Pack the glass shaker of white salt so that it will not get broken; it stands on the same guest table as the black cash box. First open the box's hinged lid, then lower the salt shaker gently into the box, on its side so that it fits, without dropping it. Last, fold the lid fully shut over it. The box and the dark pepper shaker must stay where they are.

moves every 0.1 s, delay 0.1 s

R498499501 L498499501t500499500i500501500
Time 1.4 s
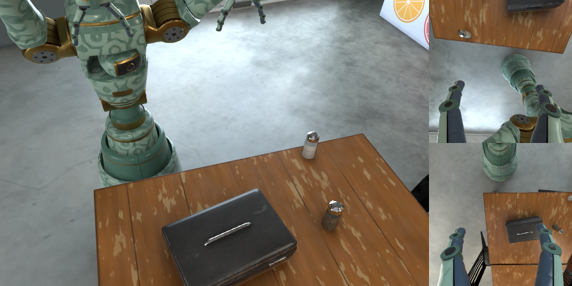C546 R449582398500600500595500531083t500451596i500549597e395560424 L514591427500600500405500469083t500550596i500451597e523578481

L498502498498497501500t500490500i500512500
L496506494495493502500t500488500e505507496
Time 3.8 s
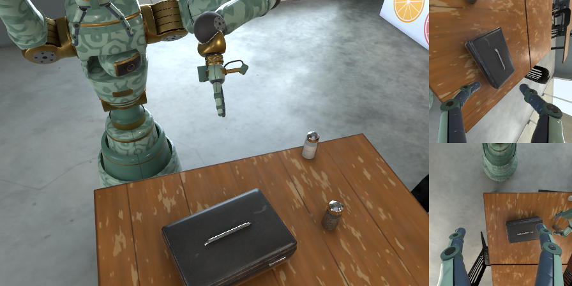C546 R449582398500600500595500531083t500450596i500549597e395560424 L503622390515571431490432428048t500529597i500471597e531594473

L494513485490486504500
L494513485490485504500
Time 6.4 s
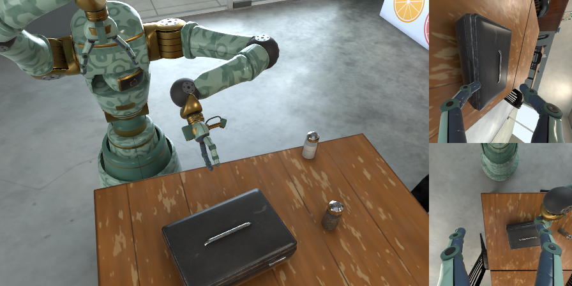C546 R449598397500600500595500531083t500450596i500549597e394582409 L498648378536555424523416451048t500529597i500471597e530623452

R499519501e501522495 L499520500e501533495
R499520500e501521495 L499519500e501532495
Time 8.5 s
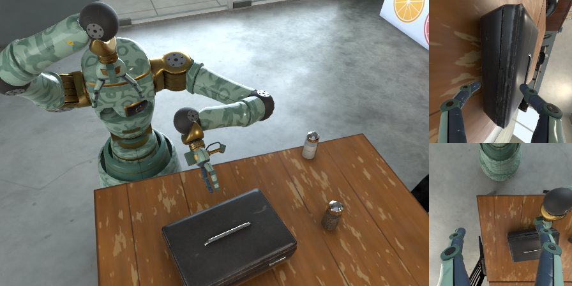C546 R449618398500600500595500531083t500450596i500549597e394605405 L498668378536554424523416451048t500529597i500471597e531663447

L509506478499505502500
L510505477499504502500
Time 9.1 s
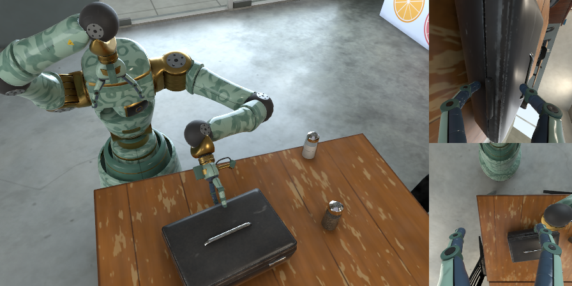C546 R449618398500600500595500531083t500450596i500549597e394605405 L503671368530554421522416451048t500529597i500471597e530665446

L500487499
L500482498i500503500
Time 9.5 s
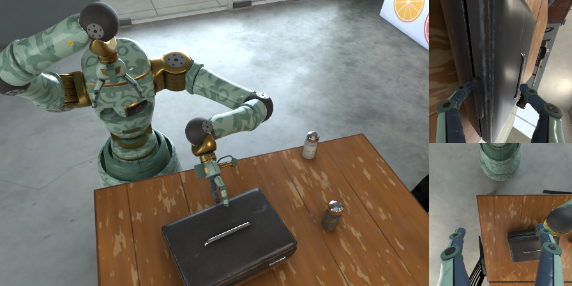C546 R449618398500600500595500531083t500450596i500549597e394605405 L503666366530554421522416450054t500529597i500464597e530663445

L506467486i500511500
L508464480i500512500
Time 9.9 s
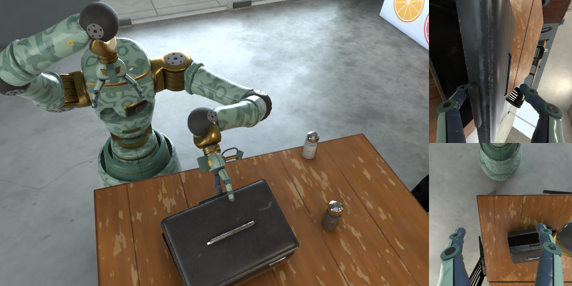C546 R449618398500600500595500531083t500450596i500549597e394605405 L506653360530554422522416450050t500529597i500468596e527657440

L514470469496500499500i500507500
L516478466492500496500
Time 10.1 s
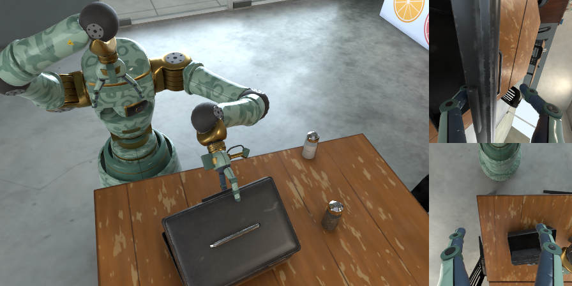C546 R449618398500600500595500531083t500450596i500549597e394605405 L509646354530554421523416451046t500529597i500472596e524653436

L516485465489500494500
L516492467489500495500i500501500
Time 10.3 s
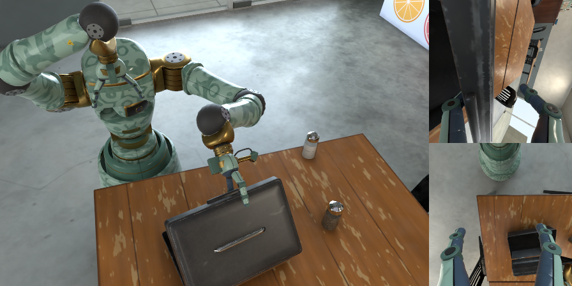C546 R449618398500600500595500531083t500450596i500549597e394605405 L512641346531549418521413456044t500529597i500475596e521651432

L515496469490500495500
L513499471492500496500i500499501
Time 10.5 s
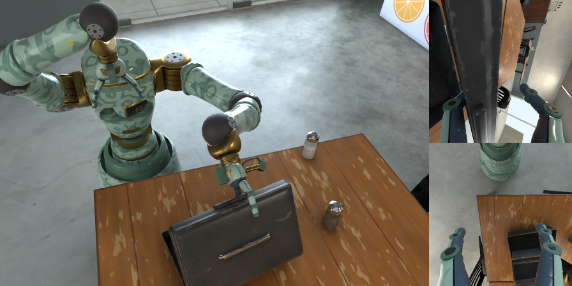C546 R449618398500600500595500531083t500450596i500549597e394605405 L516638339532541415517409463043t500529597i500476596e518650429

L512501474493500497500i500498501
L510502478494500497500i500496501
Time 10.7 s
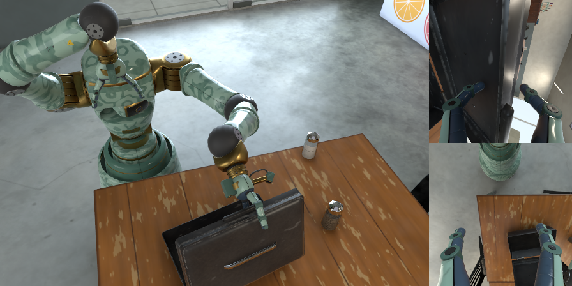C546 R449618398500600500595500531083t500450596i500549597e394605405 L519638332533535412514406468043t500529597i500475596e515650426

L509503481495500498500i500497500
L508503484496500498500i500497500
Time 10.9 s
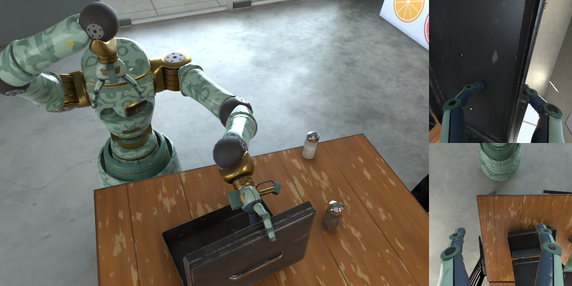C546 R449618398500600500595500531083t500450596i500549597e394605405 L522639327534530411512405473045t500529597i500474597e512650424

L506502486
L504497491498500499500
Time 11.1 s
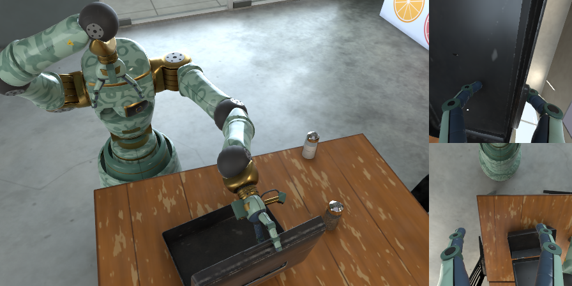C546 R449618398500600500595500531083t500450596i500549597e394605405 L524640322534527410511404475048t500531597i500472597e509650421

L501491498
L494486512
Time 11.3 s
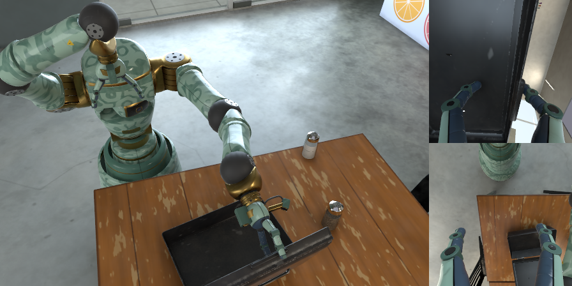C546 R449618398500600500595500531083t500450596i500549597e394605405 L525639320534526410510403477048t500530597i500471597e505648419

L488484525
L487486529
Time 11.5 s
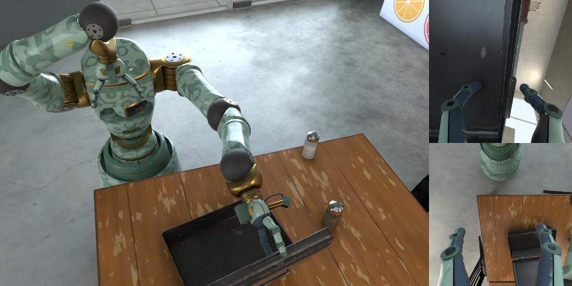C546 R449618398500600500595500531083t500450596i500549597e394605405 L524637321534525410510403477048t500529597i500471597e507647420

L488489524e517499513
L492494514e508498506
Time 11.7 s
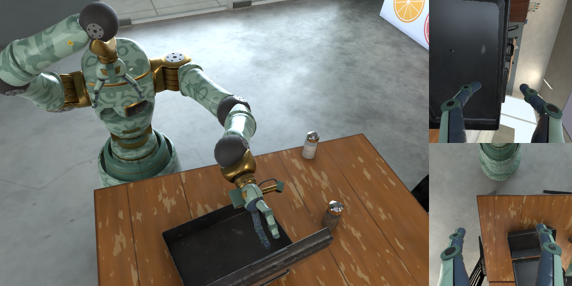C546 R449618398500600500595500531083t500450596i500549597e394605405 L521634327534525409510403477048t500529597i500471597e512649424

hold
L499499502
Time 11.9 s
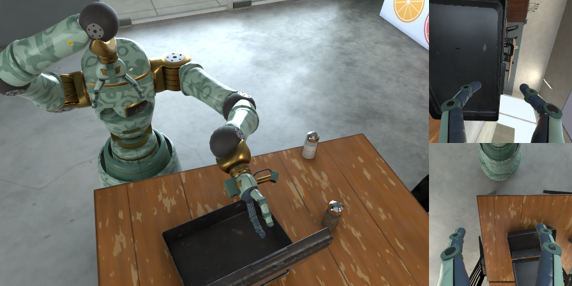C546 R449618398500600500595500531083t500450596i500549597e394605405 L520632331535525410510403477048t500529597i500471597e515648426

hold
L500500504501500500500t500507500i500493500
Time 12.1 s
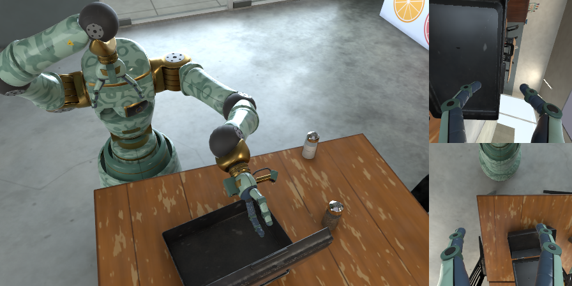C546 R449618398500600500595500531083t500450596i500549597e394605405 L520632331535525410510403477048t500529597i500471597e515648426

L503503514505499498500t500512500i500488500
L507507525510498497500
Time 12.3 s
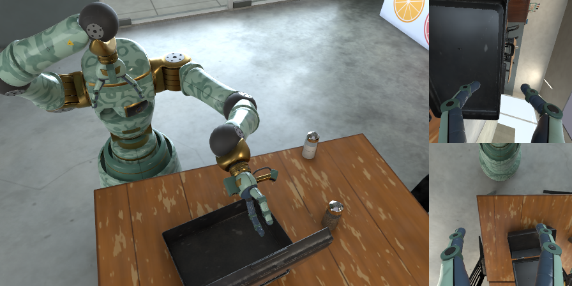C546 R449618398500600500595500531083t500450596i500549597e394605405 L520633332535526410510404476055t500533597i500468597e515648427

L511510534514497496500
L513512539517497495500
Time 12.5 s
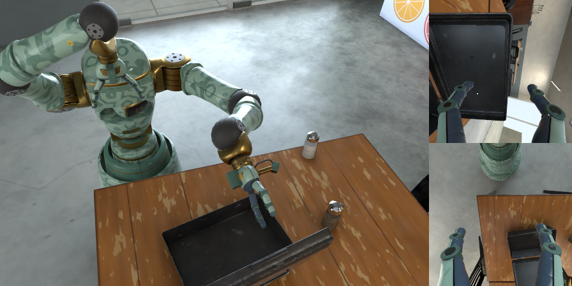C546 R449618398500600500595500531083t500450596i500549597e394605405 L522635338537533413508406467069t500540597i500460597e519649429

L513513541518497495500
L513513542518497495500
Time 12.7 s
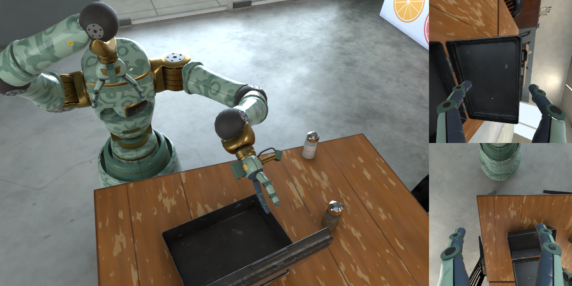C546 R449618398500600500595500531083t500450596i500549597e394605405 L525638347541542419505411456071t500541597i500459597e523649434

L513513542518497495500
L513513541518497495500
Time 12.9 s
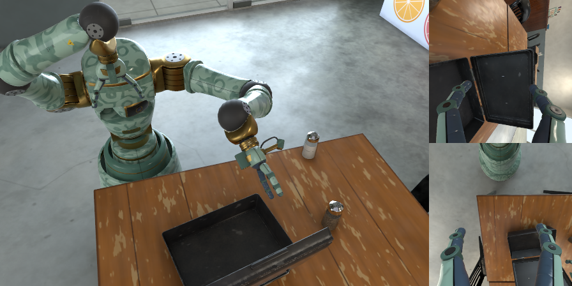C546 R449618398500600500595500531083t500450596i500549597e394605405 L529641356544551426503417444072t500541597i500459597e527648439

L513513540517497495500
L513513541517497495500
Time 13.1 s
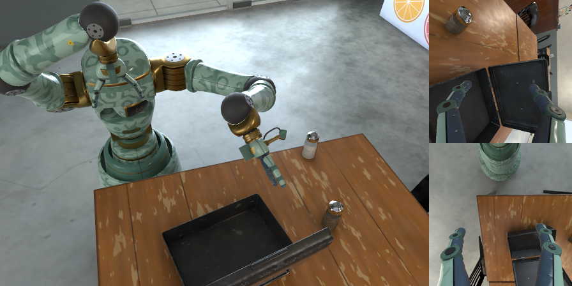C546 R449618398500600500595500531083t500450596i500549597e394605405 L532644365548558435501425434072t500541597i500459597e530648444

L513513541518497495500
L513513541518497495500
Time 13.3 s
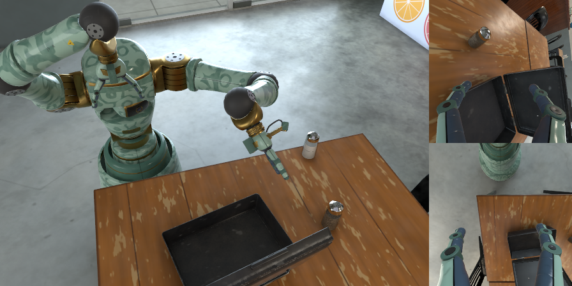C546 R449618398500600500595500531083t500450596i500549597e394605405 L535648374552564444500434425072t500541597i500459597e532648449

L513513540518497495500
L513513540518496495500
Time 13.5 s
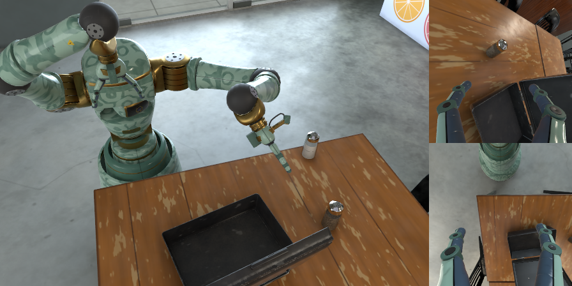C546 R449618398500600500595500531083t500450596i500549597e394605405 L538651383556569454500445417072t500541597i500459597e534649454

L513513541517496495500
L513513541517497495500
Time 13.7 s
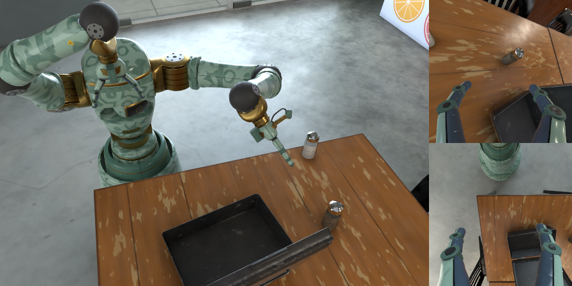C546 R449618398500600500595500531083t500450596i500549597e394605405 L542654391560572465500456410072t500541597i500459597e536649459

L513513540518497495500
L513514540518497495500
